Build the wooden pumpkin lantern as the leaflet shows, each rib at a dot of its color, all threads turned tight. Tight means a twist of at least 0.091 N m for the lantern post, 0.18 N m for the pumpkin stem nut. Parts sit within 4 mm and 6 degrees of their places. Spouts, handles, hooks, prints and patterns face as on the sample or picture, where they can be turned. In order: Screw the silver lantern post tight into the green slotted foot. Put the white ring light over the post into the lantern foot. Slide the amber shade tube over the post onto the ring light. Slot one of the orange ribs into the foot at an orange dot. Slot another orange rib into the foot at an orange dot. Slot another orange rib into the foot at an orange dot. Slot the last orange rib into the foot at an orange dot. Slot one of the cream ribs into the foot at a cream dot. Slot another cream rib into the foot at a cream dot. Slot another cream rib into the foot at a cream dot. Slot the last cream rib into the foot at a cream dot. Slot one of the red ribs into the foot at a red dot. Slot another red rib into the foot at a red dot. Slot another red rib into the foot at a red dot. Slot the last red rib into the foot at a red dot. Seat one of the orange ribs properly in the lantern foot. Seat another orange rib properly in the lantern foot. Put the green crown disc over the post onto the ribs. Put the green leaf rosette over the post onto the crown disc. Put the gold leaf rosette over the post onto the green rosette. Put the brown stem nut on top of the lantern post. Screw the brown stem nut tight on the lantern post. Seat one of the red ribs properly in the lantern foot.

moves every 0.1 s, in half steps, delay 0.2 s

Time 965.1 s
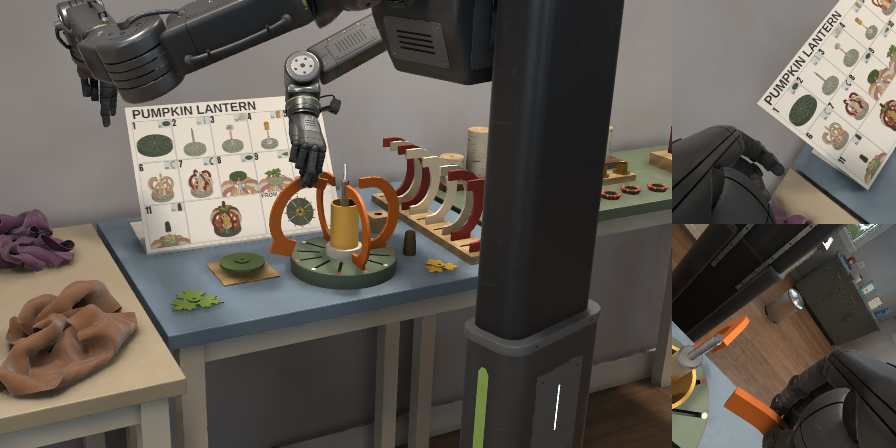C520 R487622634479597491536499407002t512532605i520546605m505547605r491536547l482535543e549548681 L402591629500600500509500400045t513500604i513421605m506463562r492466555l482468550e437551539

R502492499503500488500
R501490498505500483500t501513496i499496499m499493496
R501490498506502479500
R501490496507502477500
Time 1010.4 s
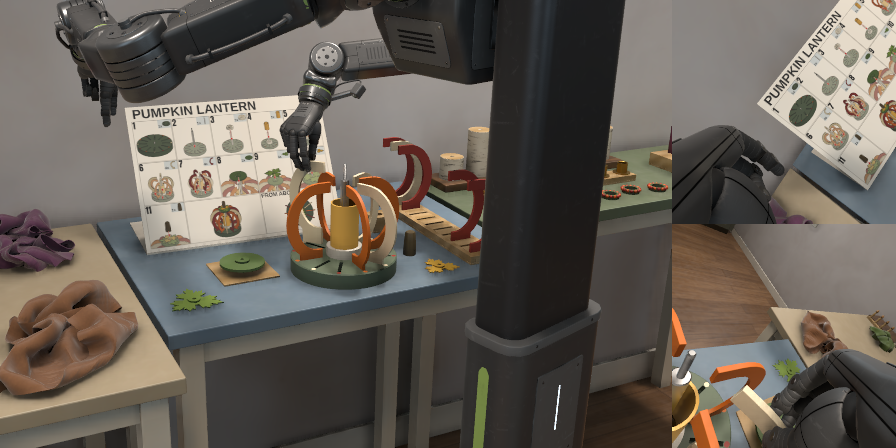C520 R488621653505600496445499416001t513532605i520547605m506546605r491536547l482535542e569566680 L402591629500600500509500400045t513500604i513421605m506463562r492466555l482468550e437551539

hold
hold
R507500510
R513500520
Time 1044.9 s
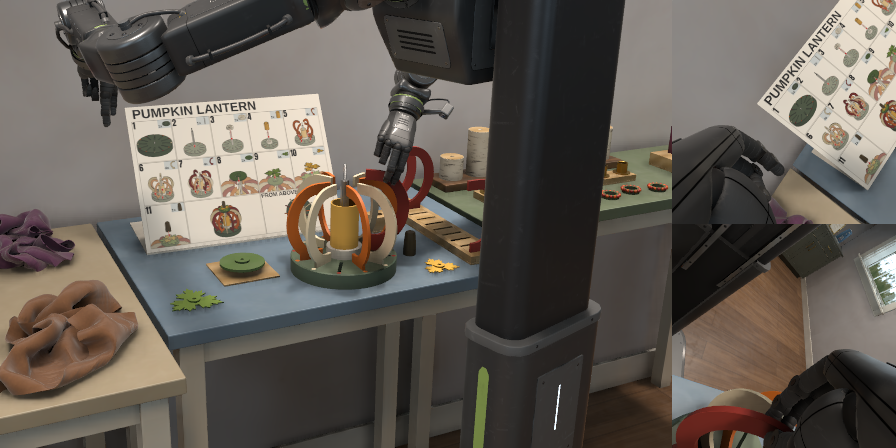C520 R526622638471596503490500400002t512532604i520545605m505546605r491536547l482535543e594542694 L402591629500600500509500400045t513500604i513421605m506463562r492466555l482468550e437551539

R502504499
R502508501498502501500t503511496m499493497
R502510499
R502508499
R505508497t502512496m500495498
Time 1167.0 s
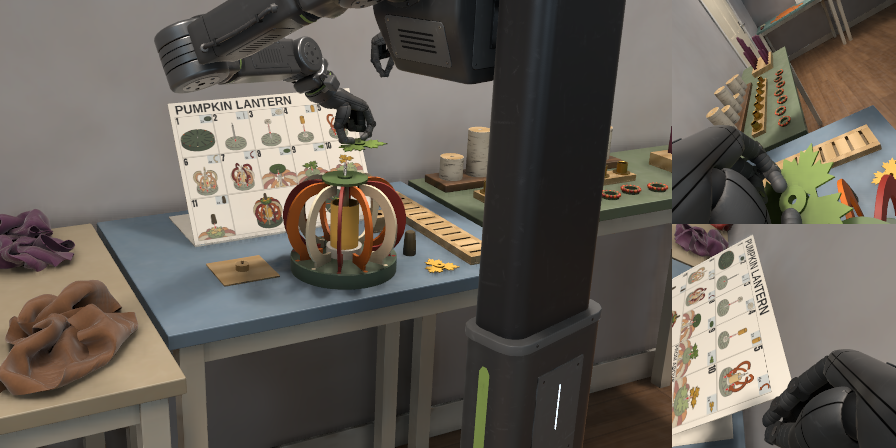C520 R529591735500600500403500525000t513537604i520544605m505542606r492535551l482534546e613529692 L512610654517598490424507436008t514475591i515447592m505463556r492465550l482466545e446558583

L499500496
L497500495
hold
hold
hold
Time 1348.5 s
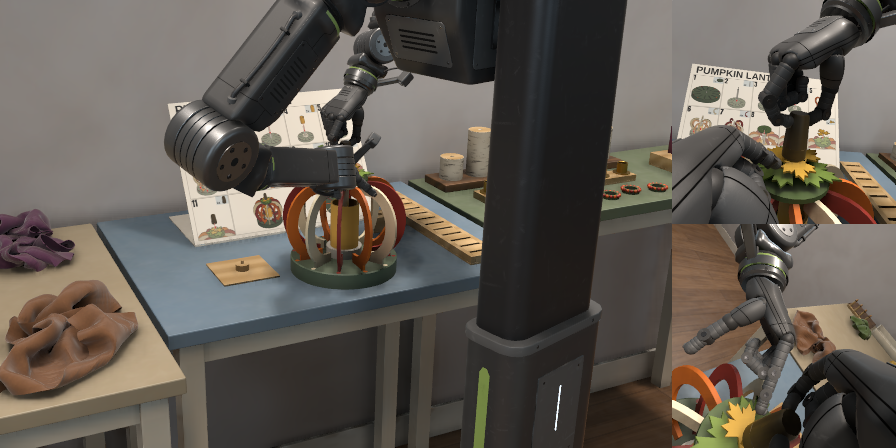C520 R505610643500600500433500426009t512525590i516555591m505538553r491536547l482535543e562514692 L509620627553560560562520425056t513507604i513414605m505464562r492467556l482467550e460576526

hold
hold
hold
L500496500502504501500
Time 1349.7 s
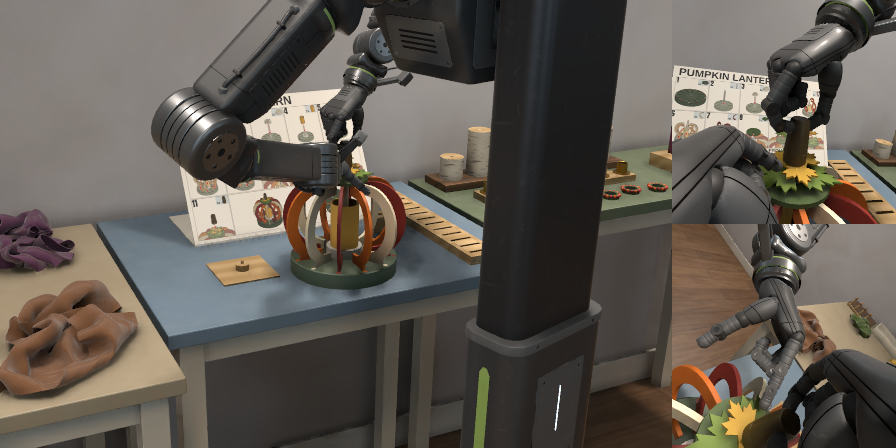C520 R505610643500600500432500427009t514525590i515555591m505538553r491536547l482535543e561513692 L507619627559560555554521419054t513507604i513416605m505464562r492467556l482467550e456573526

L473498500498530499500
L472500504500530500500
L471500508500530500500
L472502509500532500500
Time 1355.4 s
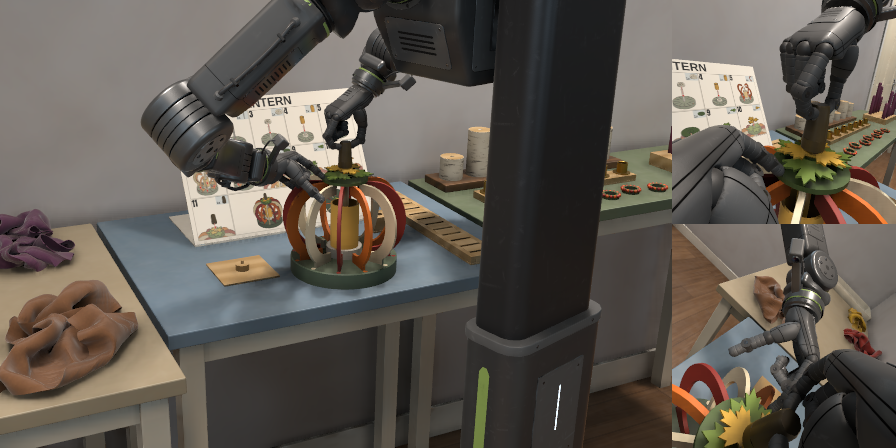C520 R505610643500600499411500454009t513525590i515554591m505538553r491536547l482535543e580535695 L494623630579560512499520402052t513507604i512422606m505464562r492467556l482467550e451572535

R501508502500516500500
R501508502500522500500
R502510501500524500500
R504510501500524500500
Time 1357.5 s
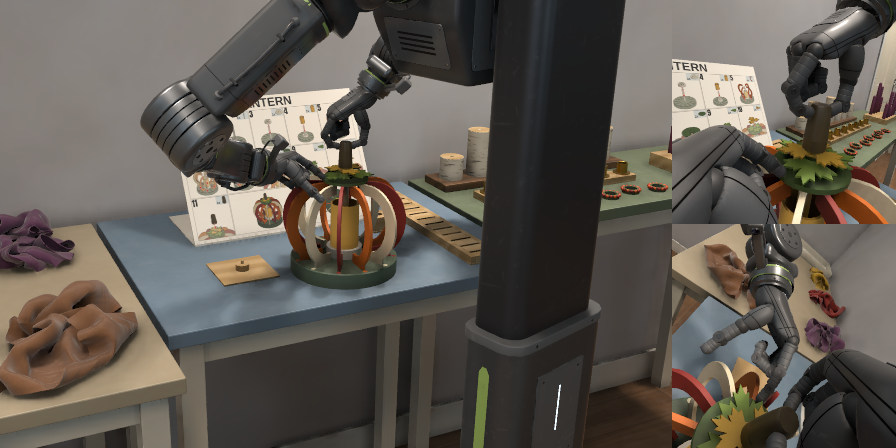C520 R505611644500600500401500484009t515525590i515554591m505538553r491536547l482535543e585546693 L494623630579560512500520402051t513507604i513423606m505464562r492467556l482467550e451572535

R502508499500518500500
hold
hold
hold
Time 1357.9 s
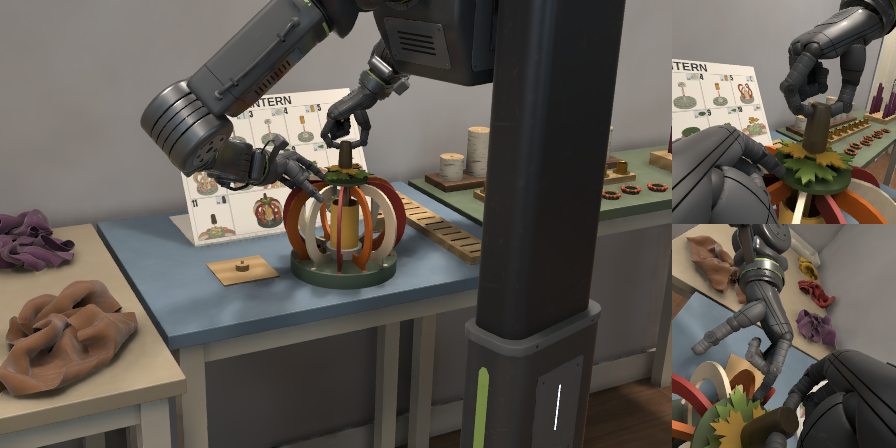C520 R505611644500600499400500493009t515525590i515554591m505538553r491536547l482535543e586549692 L494623630579560512500520402051t513507604i513423606m505464562r492467556l482467550e451572535

Li502505501
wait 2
R502508501500496500500
R502508501500488500500
R502508501500482500500e493482504 Li502504500
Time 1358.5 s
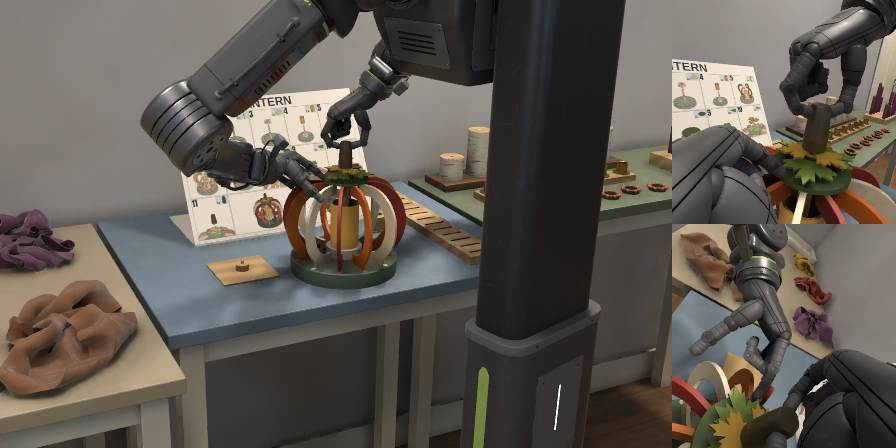C520 R505611644500600500400500495009t515525590i515555591m505538553r491536547l482535543e586549692 L494623630579560512500520402051t513507604i513423607m505464562r492467556l482467550e451572535

R502508499500482500500
R502508499500486500500
Li502504501
Rt504524485
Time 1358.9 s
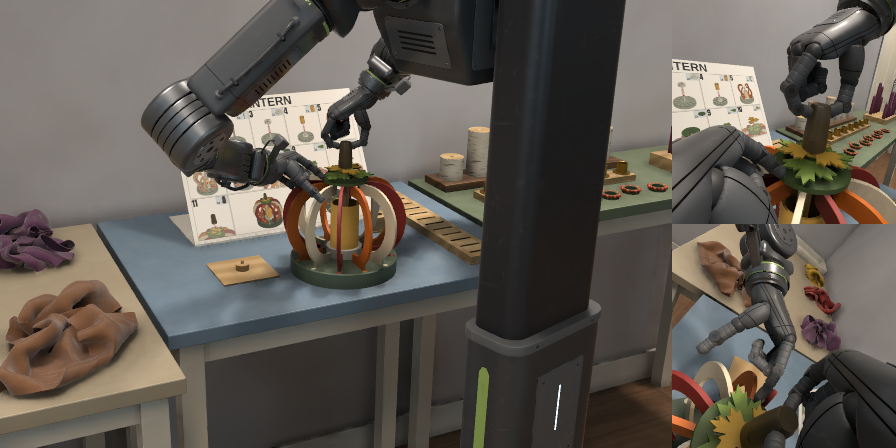C520 R505611644499600500401499486009t516525590i515554591m505538553r491536547l482535543e586547693 L494623630579560512500520402051t513507604i513423606m505464562r492467556l482467550e451572535

hold
hold
L501500496
L495498494
L490494493502504501500
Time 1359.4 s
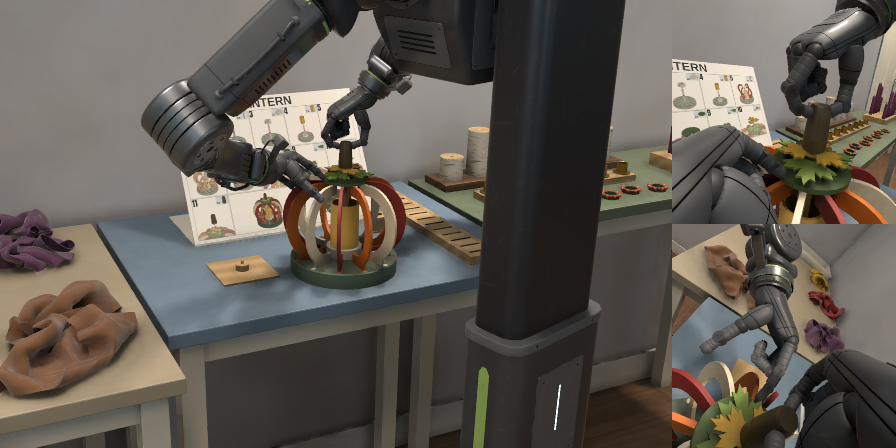C520 R505611644499600499401499483009t517525590i515554591m505538553r491536547l482535543e586545693 L494623630579560512500520402051t513507604i513423607m505464562r492467556l482467550e451572535

L485488494
L487490496i501500500
L490494497i499492499
Li498489498
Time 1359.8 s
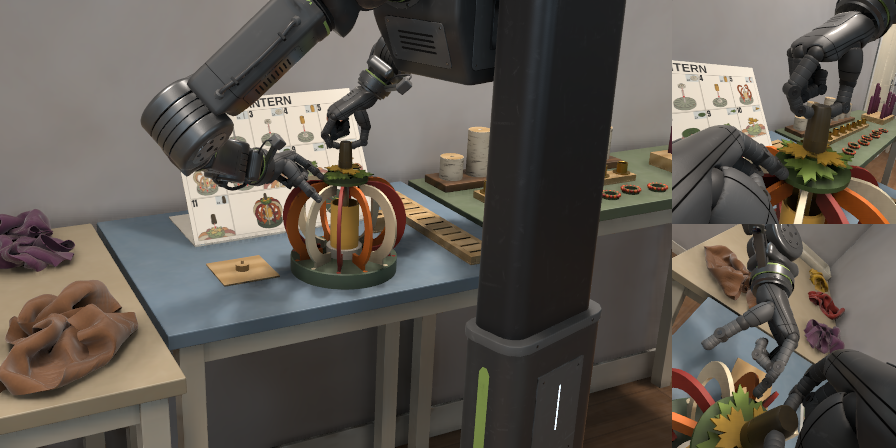C520 R505611644499600499401499483009t517525590i515555591m505538553r491536547l482535543e585545693 L492622629579560512498521402049t513507604i515427607m505464562r492467556l482467550e451572535

Li498490498
hold
Rt503524486
Li500499500
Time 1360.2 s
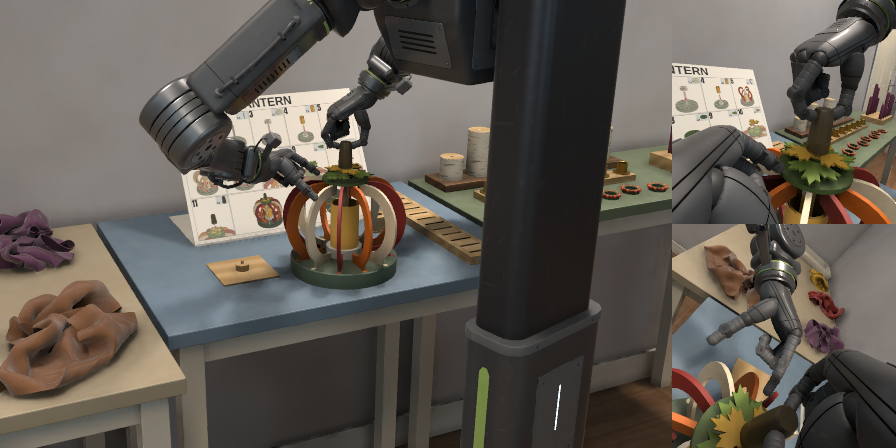C520 R505611644499600499401499483009t517525590i515555591m505538553r491536547l482535543e585545693 L491622629579560511498521402054t513507604i513417606m505464562r492467556l482467550e451571535

hold
R502508499501502498500
R502508499501506498500
R502508499501510498500
R502508499500514500500
R502508499500516500500
hold
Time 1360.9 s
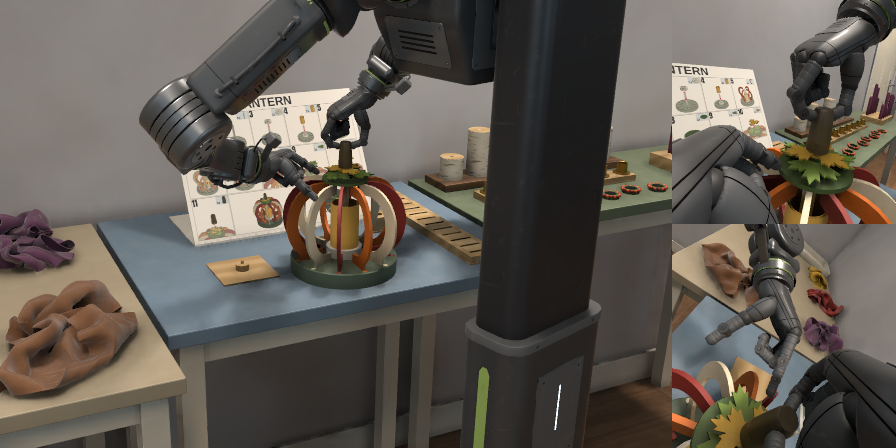C520 R505611644500600500401500485009t516525590i515554591m505538553r491536547l482535543e585546693 L491622629579560511498521402055t513507604i513415605m505464562r492467556l482467550e451571535

hold
hold
hold
hold
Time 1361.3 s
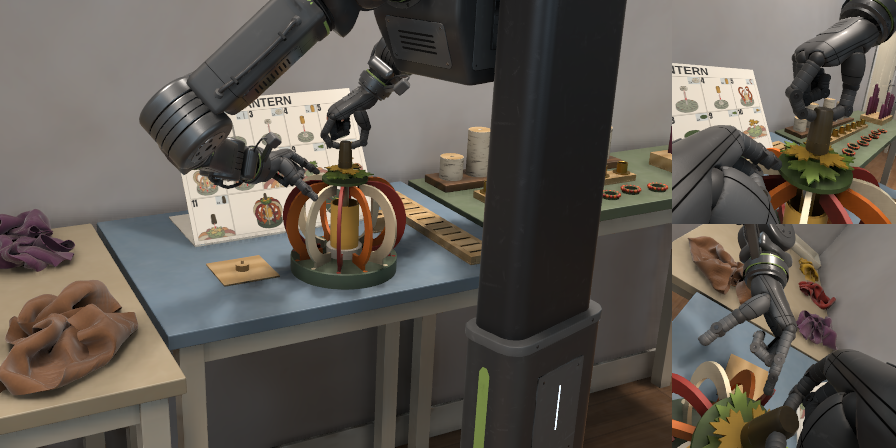C520 R505611644500600500400499492009t515525590i515555591m505538553r491536547l482535543e586548692 L491622629579560511498521402055t513507604i513415605m505464562r492467556l482467550e451571535

R502508499501506498500
R502508499501510498500
R502508499500512500500
R502508499500508500500
hold
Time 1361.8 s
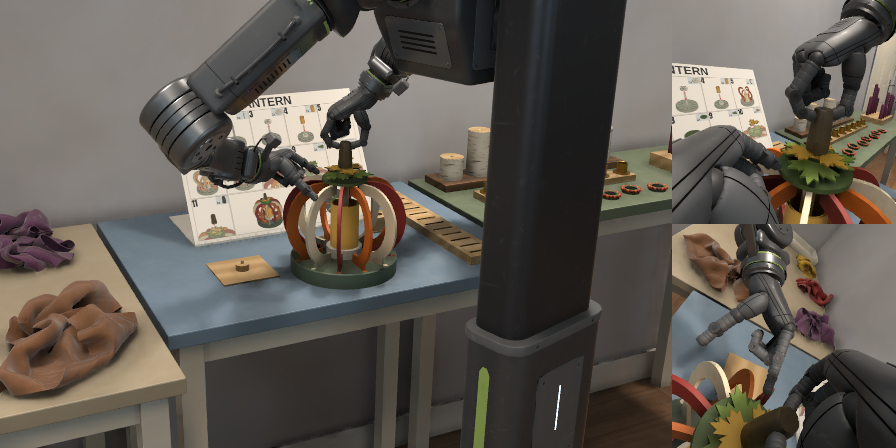C520 R505611644500600500400500494009t515525590i515554591m505538553r491536547l482535543e585548692 L491622629579560511498521402055t513507604i513415605m505464562r492467556l482467550e451571535

hold
R502508499501508498500
R502508499501514498500
R502508499500520500500
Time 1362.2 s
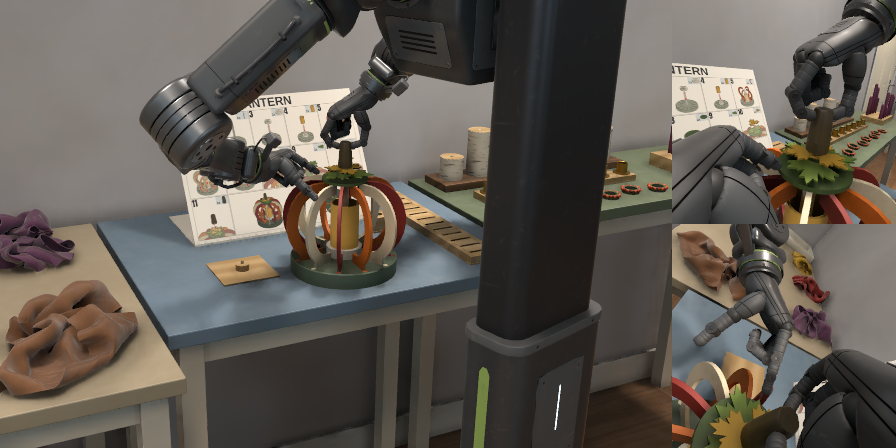C520 R505611644500600500400500497009t515525590i515555591m505538553r491536547l482535543e586549692 L491622629579560511498521402055t513507604i513415605m505464562r492467556l482467550e451571535

R502508499500520500500
R502508499500516500500
hold
hold
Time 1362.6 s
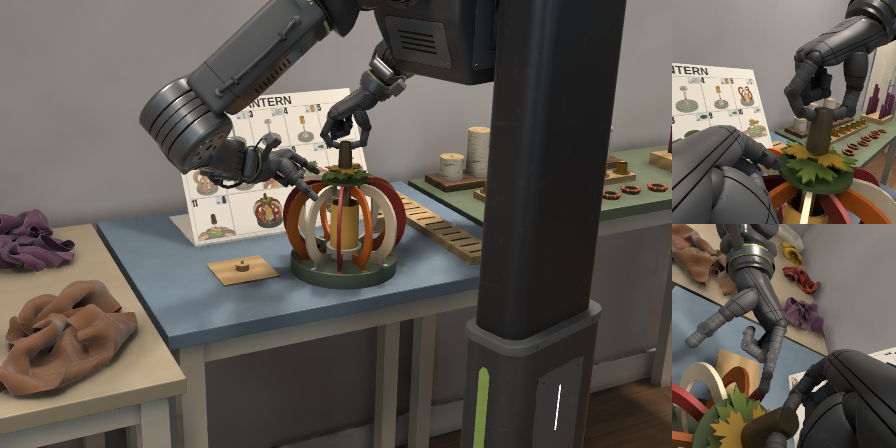C520 R505611644500600499400500504009t515525590i515554591m505538553r491536547l482535543e586551691 L491622629579560511498521402055t513507604i513415605m505464562r492467556l482467550e451571535

hold
hold
R502508501500494500500 L503498497498494499500
R502508501500488500500 L506496495499490498500
R502508501501482498500 L507496492499486498500
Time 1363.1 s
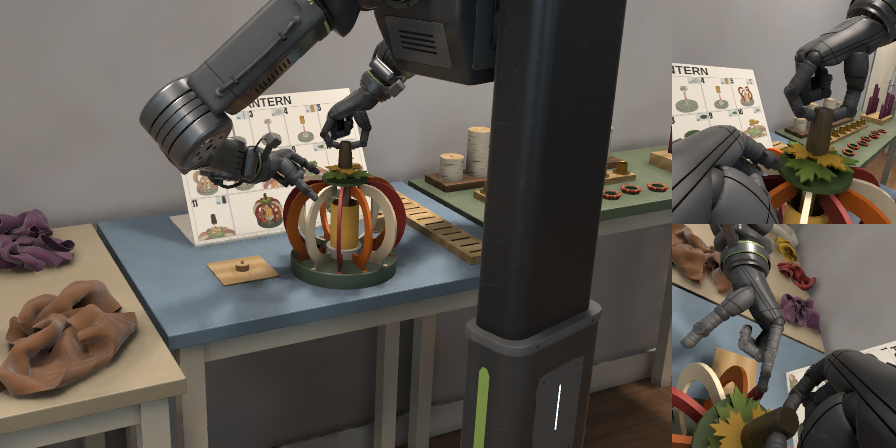C520 R505611644500600500400500508009t515525590i515554591m505538553r491536547l482535543e586552691 L491622629579560511498521402055t513507604i513415605m505464562r492467556l482467550e451571535

R502508499501478498500 L507496492500486500500
R502508499501476498500t503524486i505479486 L509498492500486500500
R502508499500476500500 L509498492500486500500
R502508499500476500500e495476509 L509498492500486500500
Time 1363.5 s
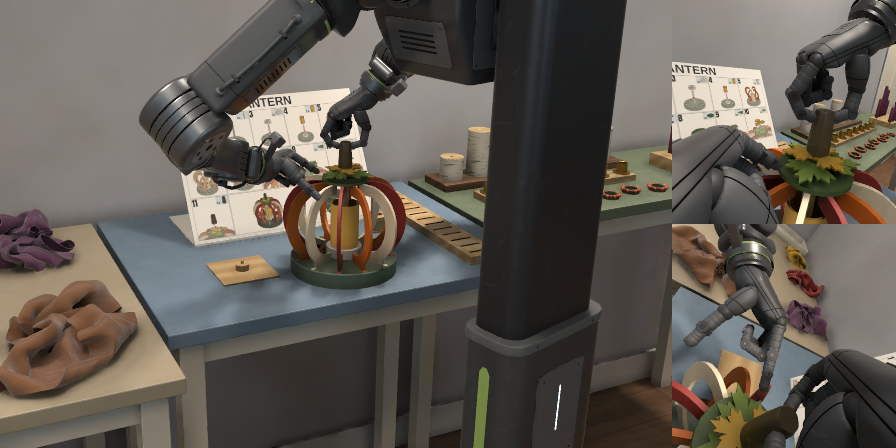C520 R505611644500600500400500499009t516524590i515554591m505538553r491536547l482535543e586550691 L492621628579560516504520402055t513507604i513415605m505464562r492467556l482467550e451571532

R503508497500476500500e491476508 L509498492500486500500
R501508496500474500500e490476507 L509498492502486501500
R501508496500474500500 L509498492502486501500
R501508496500474500500 L507498492502486501500
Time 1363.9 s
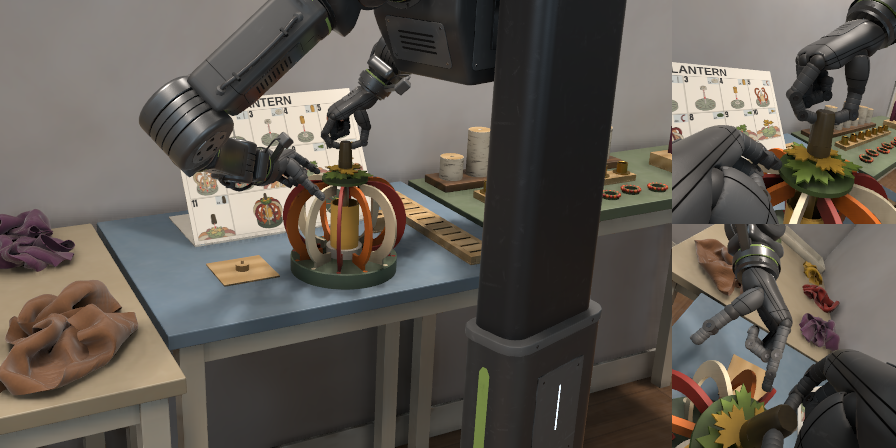C520 R505611644500600500401500487009t518525590i515554591m505538553r491536547l482535543e585546693 L493621628577560521511520403055t513507604i513415605m505464562r492467556l482467550e452570529

R501508496500474500500 L507500492500486500500
R501508496501474498500t498523487 L507500492500488500500
R501508496501474498500 L509500492500488500500
R503508497500474500500 L509500492500486500500
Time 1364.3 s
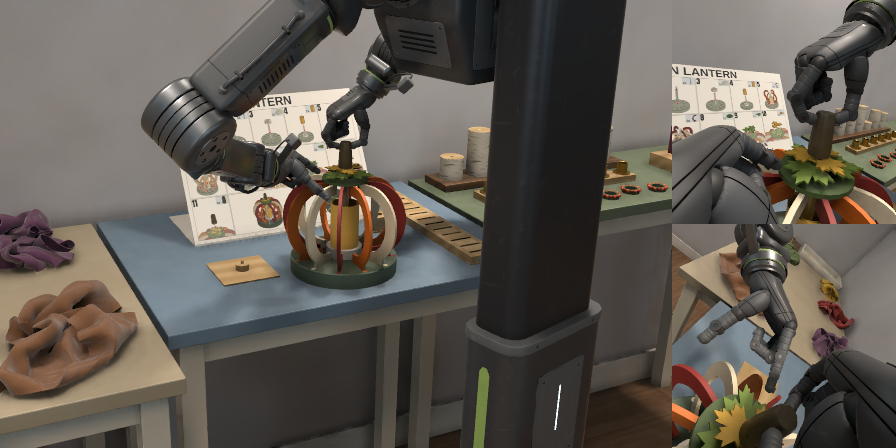C520 R505611644500600500403500475009t519525590i515554591m505538553r491536547l482535543e584542694 L494621627575560527518521404055t513507604i513415605m505464562r492467556l482467550e453570526

R503508497500474500500 L508502494500486500500
R503508497500476500500 L510502495500486500500
R503508497500476500500 L510502495500486500500
R503508497500476500500 L510502493500486500500
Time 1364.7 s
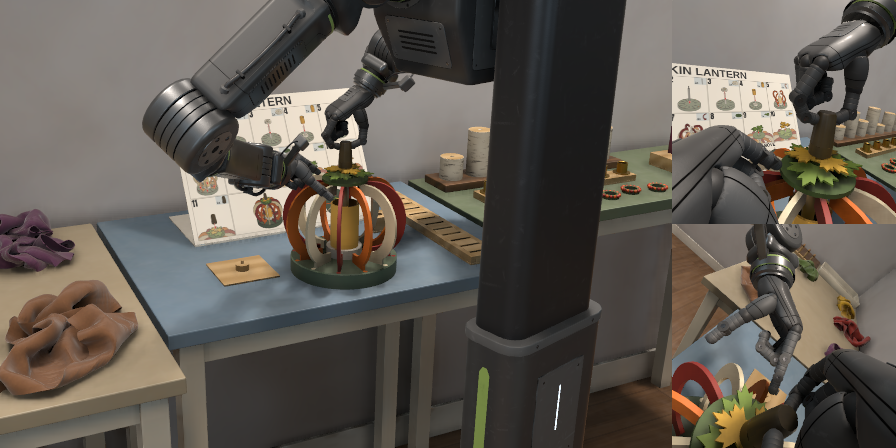C520 R505611644500600500408500461009t518525590i515554591m505538553r491536547l482535543e582538695 L495621626573560533525521406055t513507604i513415605m505464562r492467556l482467550e454570524

R502508499500476500500 L509502492500488500500
R502508499501482498500
hold
hold
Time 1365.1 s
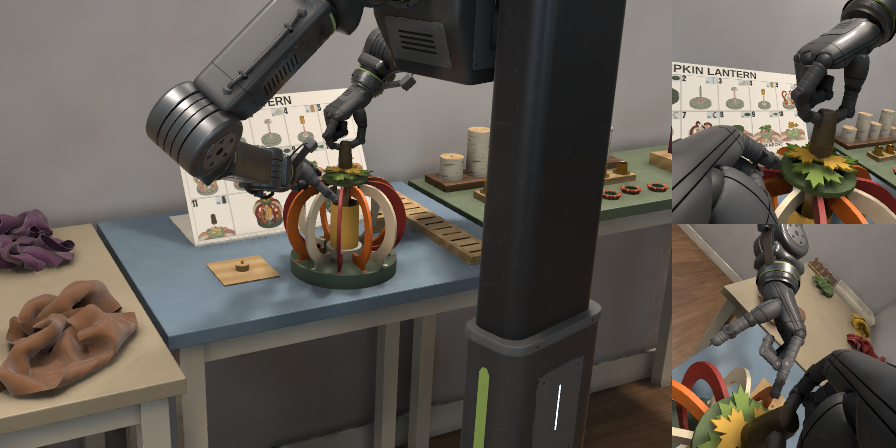C520 R505611644500600500414500449009t515525590i515555591m505538553r491536547l482535543e579534695 L496621625570560538532521408055t513507604i513415605m505464562r492467556l482467550e455570522

hold
hold
R504508501500500500500
hold
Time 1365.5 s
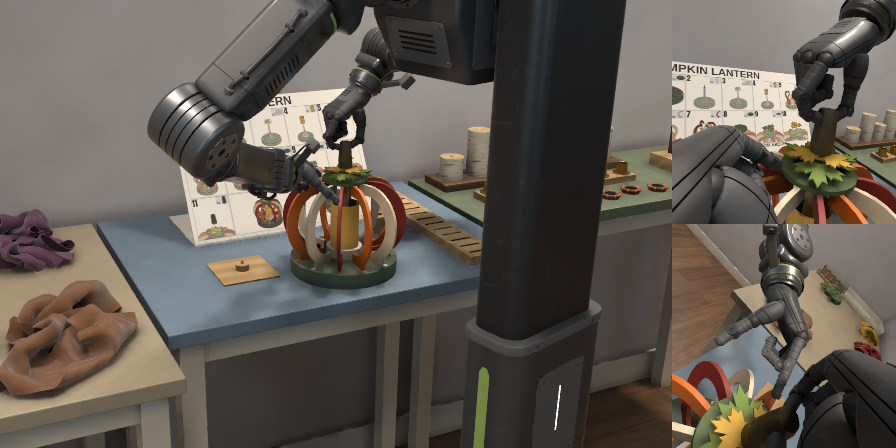C520 R505611644500600500416500445009t515525590i515555591m505538553r491536547l482535543e577531695 L496622625570560539534521408055t513507604i513415605m505464562r492467556l482467550e456571521

hold
L510502503499496502500
L515506504499494502500
L521506506
L522508504500494500500
Rt501523486i505478485 L520506504
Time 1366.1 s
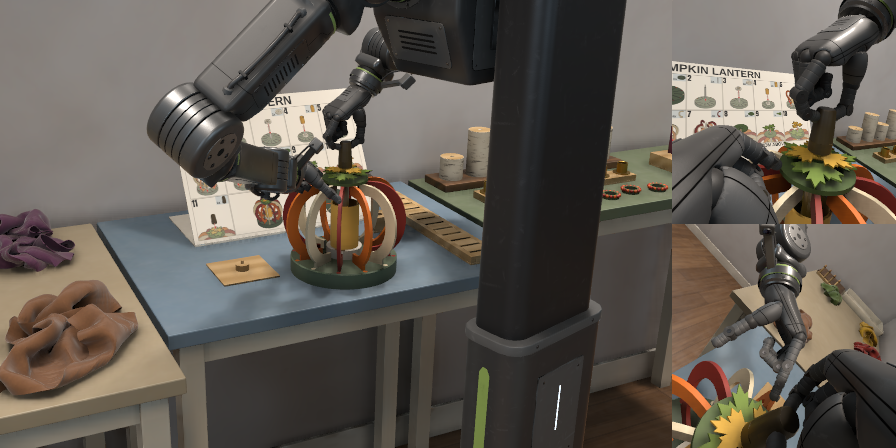C520 R505611644500600500416500445009t515525590i515555591m505538553r491536547l482535543e577531696 L497622626569561540535521409055t513507604i513415605m505464562r492467556l482467550e456571522

L514504502
hold
L504500499
hold
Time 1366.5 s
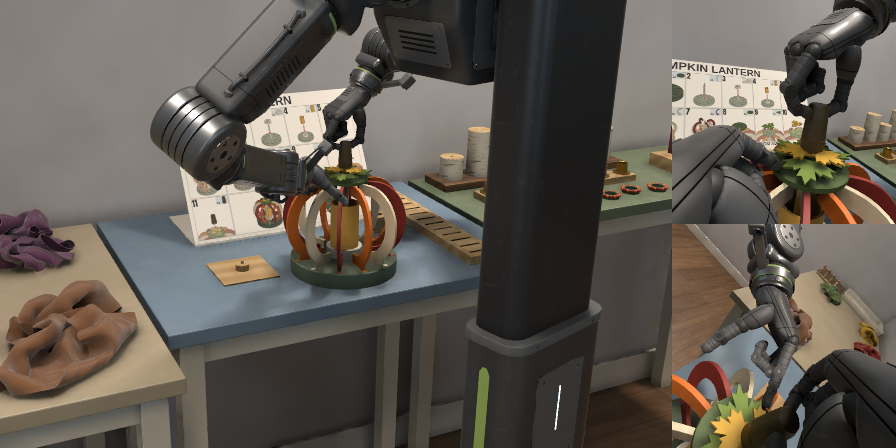C520 R505611644500600500416500445009t515525590i515555591m505538553r491536547l482535543e577531696 L500623626568560542537521410055t513507604i513415605m505464562r492467556l482467550e456572523

hold
R502508499500506500500
R504508499500514500500
R504508499500520500500
R504508499500522500500
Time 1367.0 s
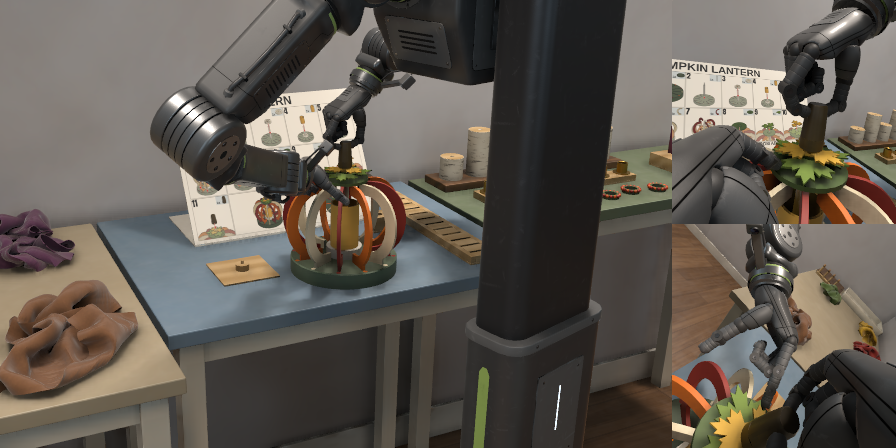C520 R505611644500600500416500446009t514525590i515555591m505538553r491536547l482535543e577531696 L500623626568560542537521410055t513507604i513414605m505464562r492467556l482467550e456572523

R504508499501524498500
R504508501501524498500
R502508501500524500500
R502508501500524500500
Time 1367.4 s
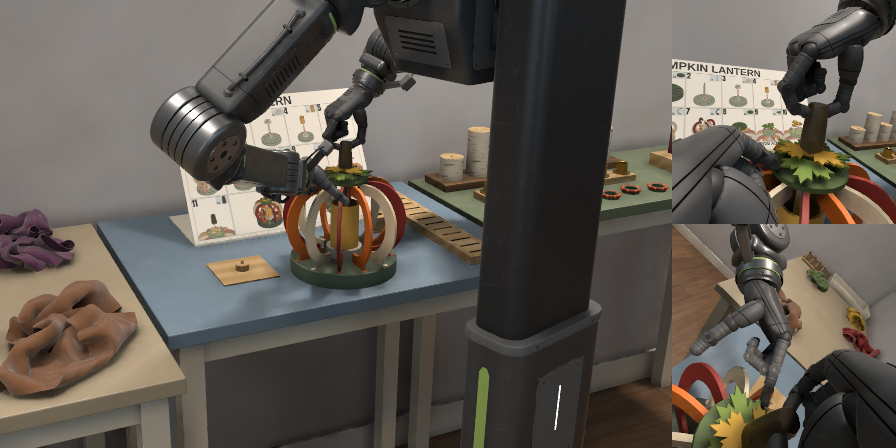C520 R505611644500600500410500456009t514525590i515555591m505538553r491536547l482535543e581536695 L500623626568560542537521410056t513507604i512413605m505464562r492467556l482467550e456572523

R504508501500524500500 Li501503501
R504508501500524500500
R502508501500518500500 Li501505502
R502508501
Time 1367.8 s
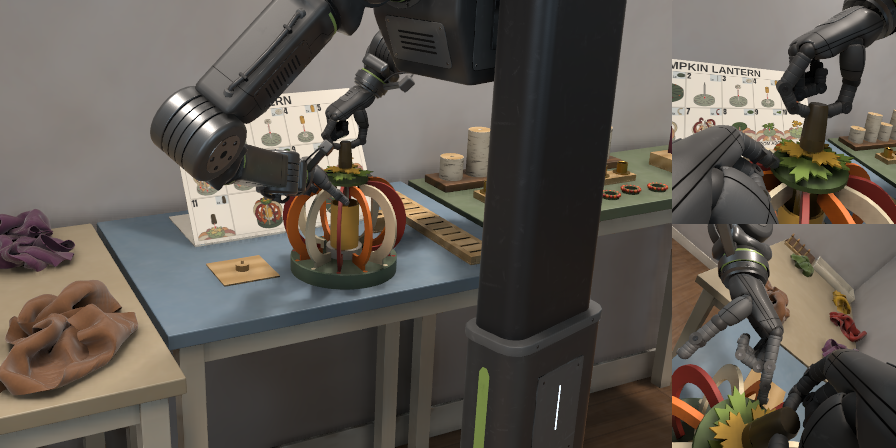C520 R505611644500600499406500467009t513525590i515555591m505538553r491536547l482535543e583541694 L500623626568560542538521410057t513507604i512412604m505464562r492467556l482467550e456572523

Li502506502
Li502506502
Li502506502
hold
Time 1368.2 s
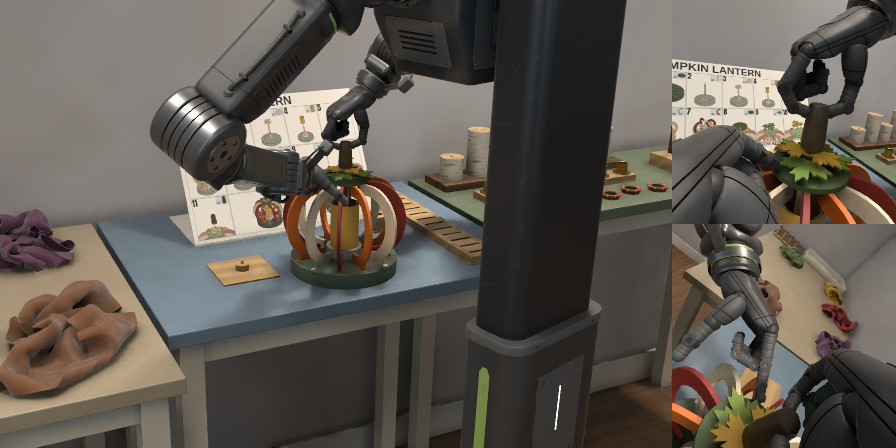C520 R505611643500600499404500473009t512525590i515555591m505538553r491536547l482535543e584543694 L500623626568560542538521410056t513507604i512413604m505464562r492467556l482467550e456572523

hold
R502508501502508501500 L507500498i502505501
R501508502502512501500
R501508502500518500500
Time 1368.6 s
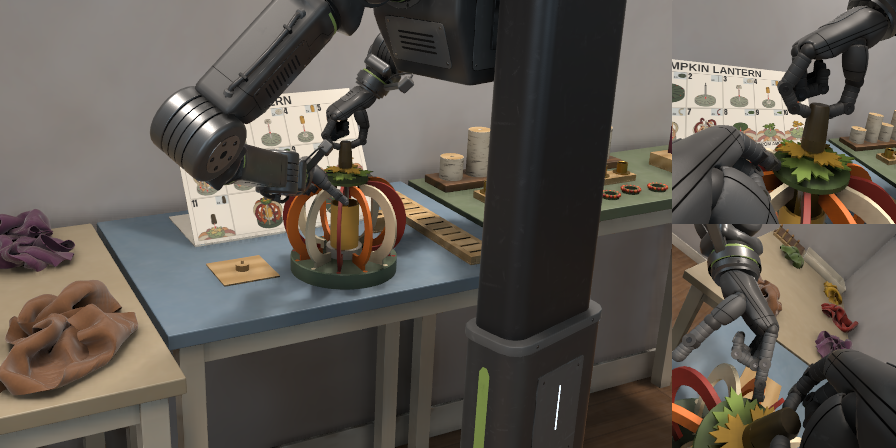C520 R505611643500600499404500473009t511525590i515555591m505538553r491536547l482535543e584543694 L500623626568560542538521410055t513507604i512415605m505464562r492467556l482467550e456572523

R501508502500518500500t507524486
R501508502500520500500
R501508502500520500500 L506500500500502500500i502500500
R502508501500520500500 Li502497499
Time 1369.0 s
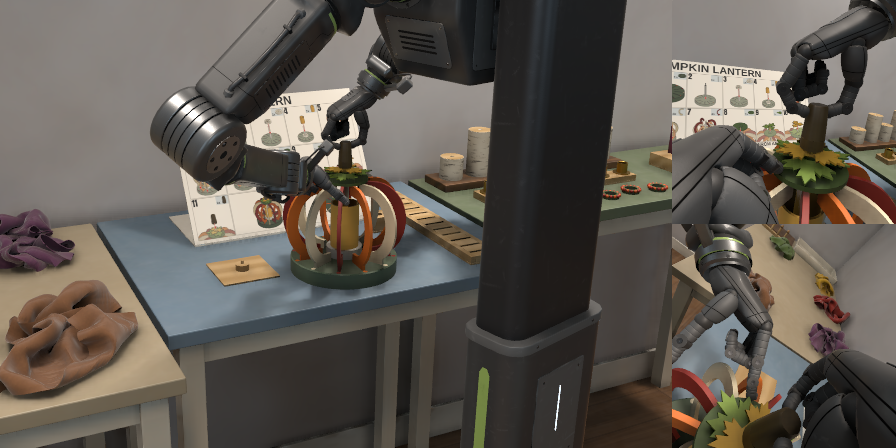C520 R505611644500600500402500481009t509525590i515554591m505538553r491536547l482535543e585545693 L500623626568560542538521410053t513507604i513420606m505464562r492467556l482467550e456572523

R502508499500518500500 Li502496499
Li502496499
R502508501500508500500 Li502497499
Li502497499
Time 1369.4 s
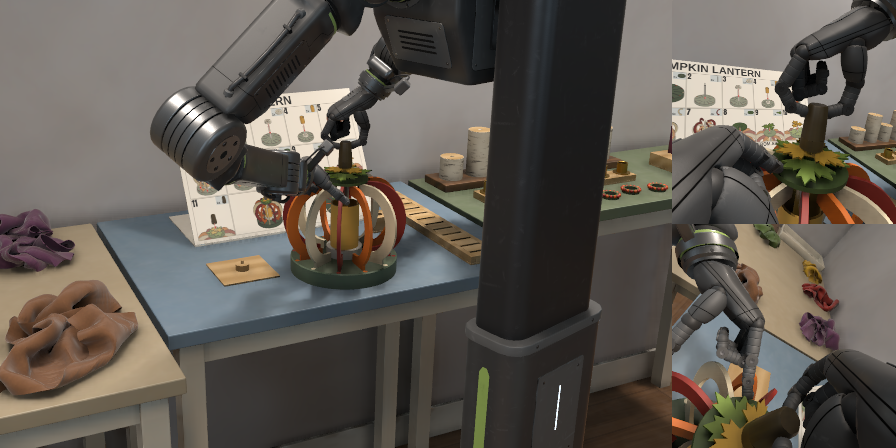C520 R505611644500600500400500490009t510525590i515554591m505538553r491536547l482535543e586548692 L500623626568560542538521410054t513507604i513418606m505464562r492467556l482467550e456572523

hold
Rt509524485i504479486 Li502497499
hold
hold
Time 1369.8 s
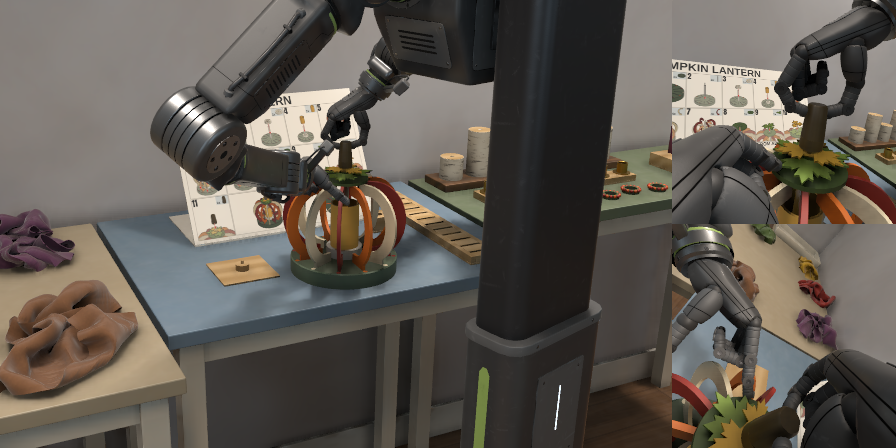C520 R505611644500600499400500492009t510525590i515554591m505538553r491536547l482535543e586549692 L500623626568560542538521410055t513507604i513416605m505464562r492467556l482467550e456572523

R502506499 Li502498499
L501500498
R502504499 L495500494500504500500i503497498
L492498493
R503502497t507519490i503484491 L490494493i502496498
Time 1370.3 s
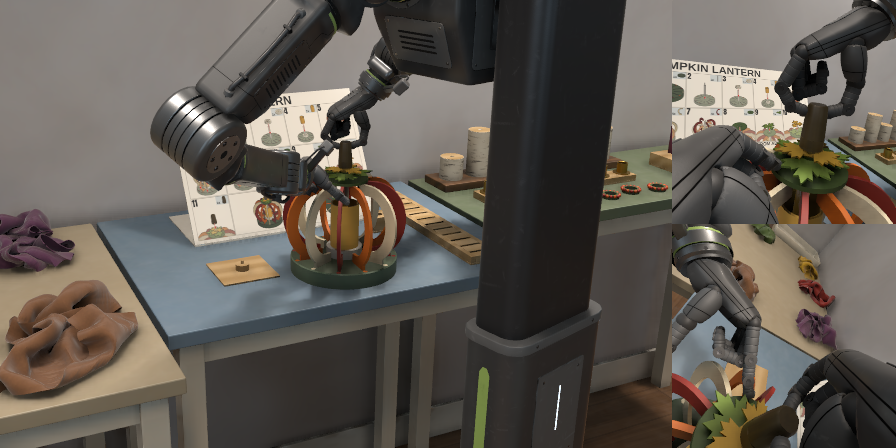C520 R505611644500600499400500492009t511525590i515554591m505538553r491536547l482535543e586549692 L500623626568560542538521410055t513507604i513415605m505464562r492467556l482467550e457572523

Rt502507497i501494497 L488490492i501496498
Rt499499500i501500500 L488488492i500496498
Rt498498500i500501500 Li499499499
Rt499497500i500502500 Li498500500
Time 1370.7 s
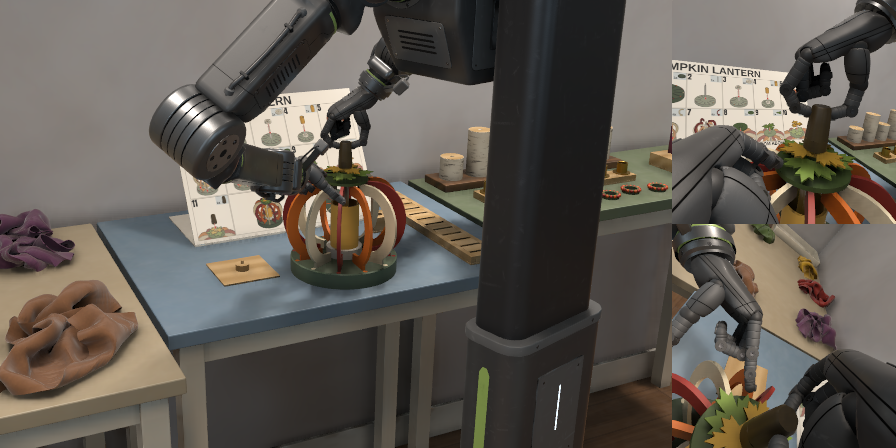C520 R505611644500600499400500493009t513525591i515554591m505538553r491536547l482535543e586549692 L498622625568560541536521409056t513507604i515414605m505464562r492467556l482467550e456571522

Rt500497500i500503500 Li498500500
Rt500494500i500506500m500500501r500499501l500500501 L501498498
Rt501495500i499505500m500499505l501498502
Rt502497500i499504501r500498505l500499504
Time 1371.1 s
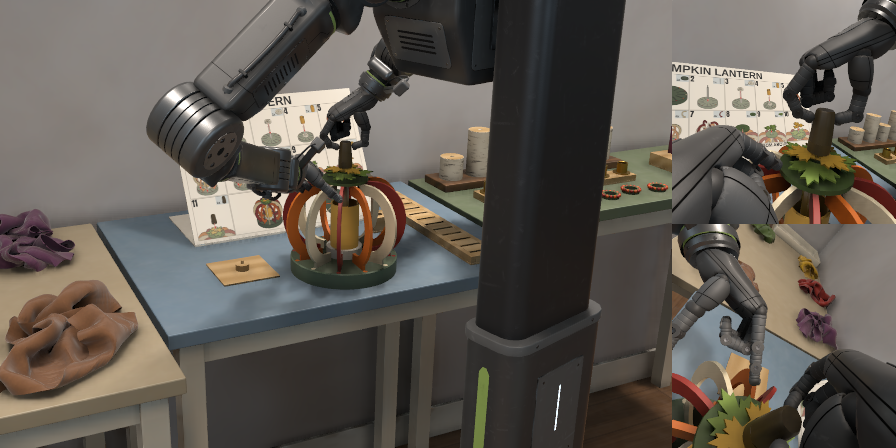C520 R506611644500600499400500493014t511521590i515557591m505538553r491536547l482535543e586549692 L497621624568560541536521409055t513507604i513415605m505464562r492467556l482467550e456570521

Rt502499500m500500505r500499504l500499503
Rm500500505
Rt501500500r500499503l500500503
R501498498500492500500m500499503e494488505
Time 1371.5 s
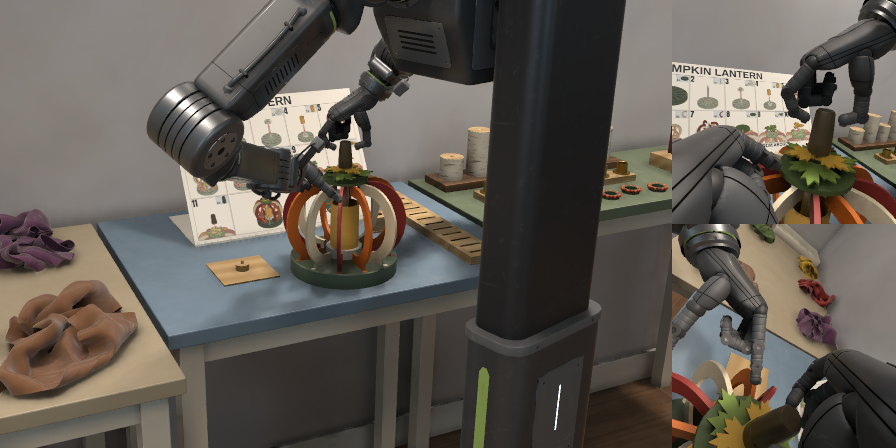C520 R506611644500600499400500493020t513517590i514562592m505537558r492534551l482533546e586549692 L497621624568560541536521409055t513507604i513414605m505464562r492467556l482467550e456570521

R501496498500482500500r500499503e491478508
R501496498500470500500m500500501l501500501
R503496497500462500500l501500501
R503496497500456500500r500501501
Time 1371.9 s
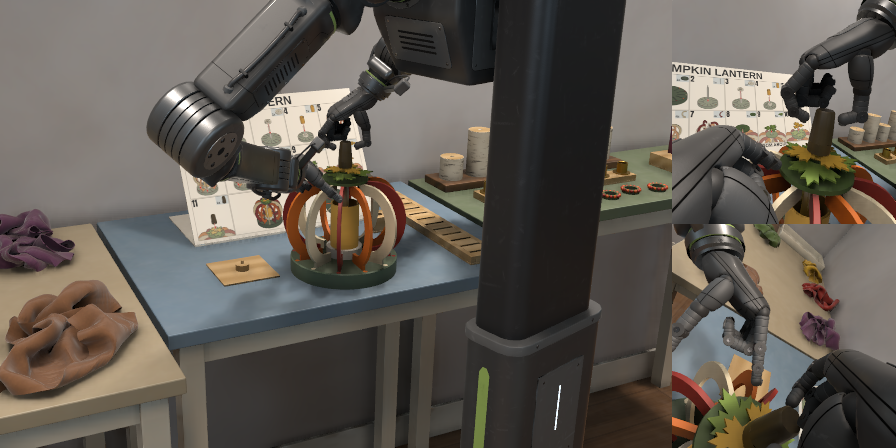C520 R505611644500600500401500487019t513517590i514562592m505536562r492533554l482533549e586548692 L497621624568560541536521409055t513507604i513414605m505464562r492467556l482467550e456570521

R501494496500452500500
R501494496500450500500e466440511
R501496498500450500500
R502496499500450500500
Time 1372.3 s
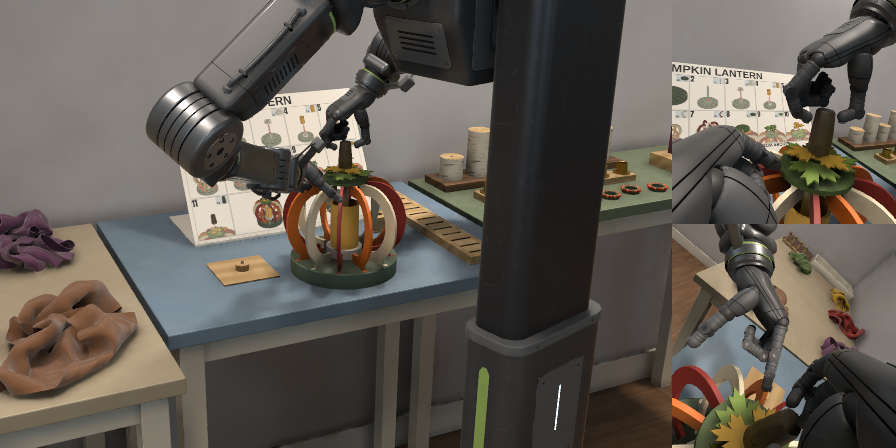C520 R506610643500600500407500464020t513517590i514562592m505537562r492534555l482533550e583542694 L497621624568560541536521409055t513507604i513414605m505464562r492467556l482467550e456570521

R502498501500452500500
R502498501500452500500
R499498502500452500500e453446497
R499498502499452502500e472480496
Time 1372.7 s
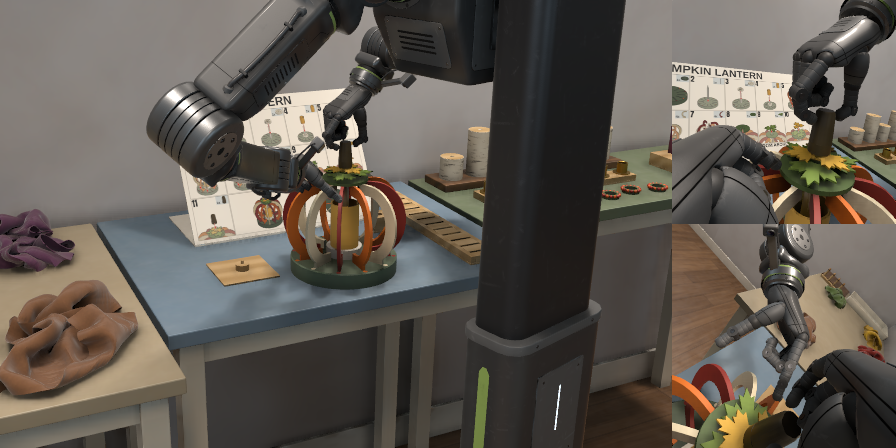C520 R506610643501600500420500441020t513517590i514562592m505537562r492534555l482533550e577531696 L497621625568560541536521409055t513507604i513414605m505464562r492467556l482467550e456570521

R500498500499452502500e494514498
R503498497499450502500
R503498497499450502500
R503498497499450502500
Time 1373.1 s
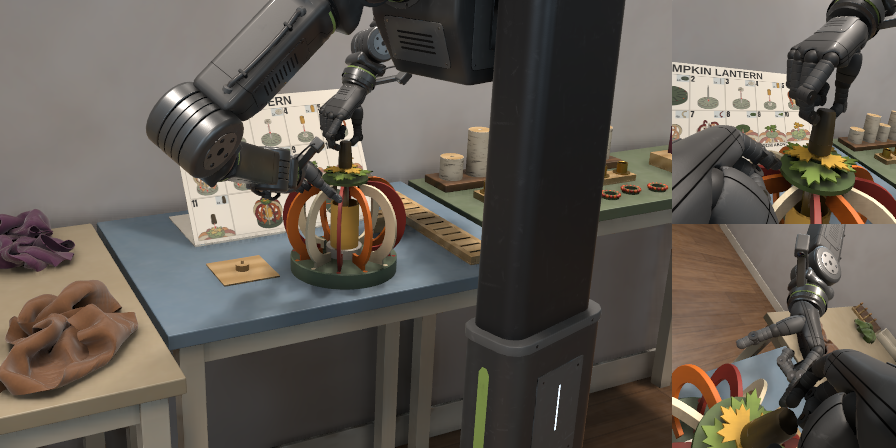C520 R505610643500600500437500422020t513517590i514562592m505537562r492534555l482533550e572526695 L497621624568560541536521409055t513507604i513414605m505464562r492467556l482467550e456570521

R503498497498452501500
R503498497498460499500
R501498498500468500500
R502498499500480500500
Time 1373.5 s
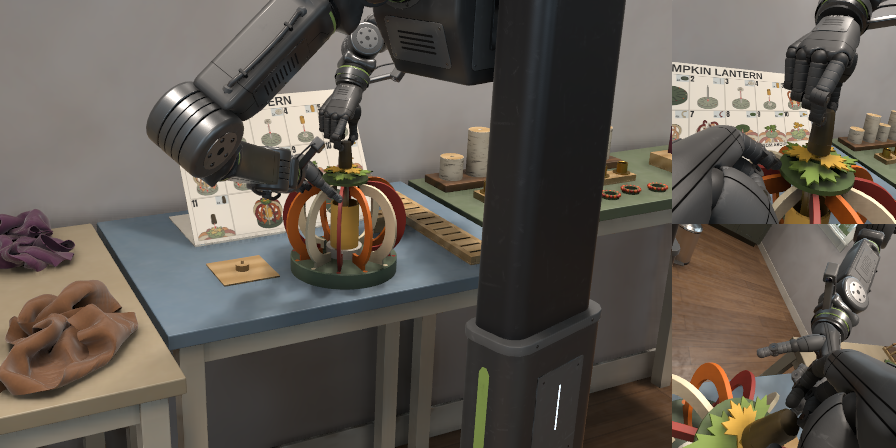C520 R505610643500600500460500408020t513517590i514562592m505537562r492534555l482533550e571531695 L497621624568560541536521409055t513507604i513414605m505464562r492467556l482467550e456570521

hold
hold
R502500499
hold
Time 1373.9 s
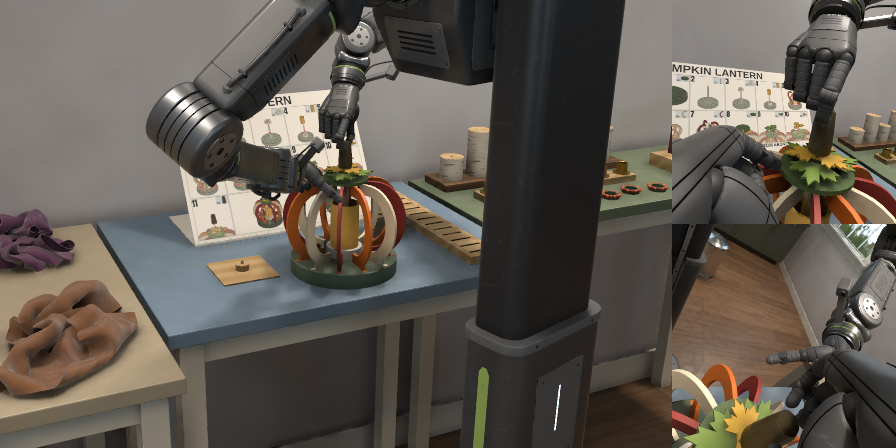C520 R505610643500600499470499404020t513517590i514562592m505537562r492534555l482533550e570533694 L497621624568560541536521409055t513507604i513414605m505464562r492467556l482467550e456570521

hold
R502500501502500501500
R502502501t501503500i500497500
Rt501508500i501492500
Ri501494500
Rt501506498i501494497m500500499r500500499l500500499
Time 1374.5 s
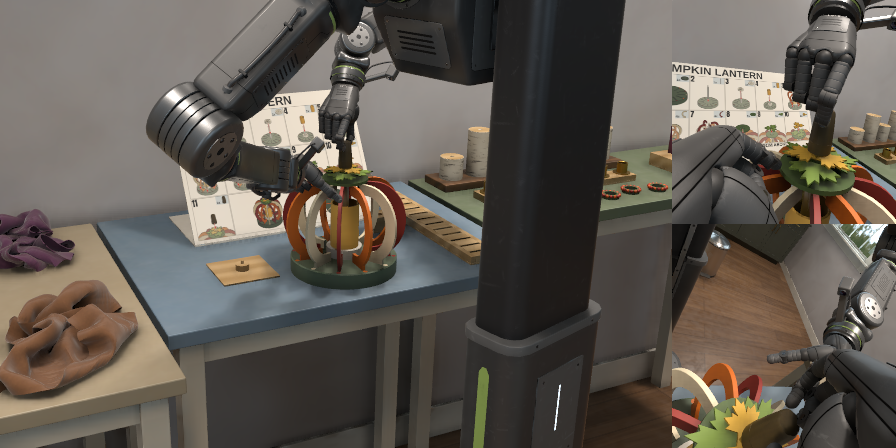C520 R505610643500600500471500404018t514518590i514560592m505537562r492534555l482533550e570533694 L497621624568560541536521409055t513507604i513414605m505464562r492467556l482467550e456570521

Rt500497500i500498500m500500501r500500501l500499500
Rt500501499i501493498m500500499r500500499
Rt501512495i503486493m500500498r500500498l500500499
Rt502521489i504479486l501500498
Rt503521488i504479485m500500497r500500497
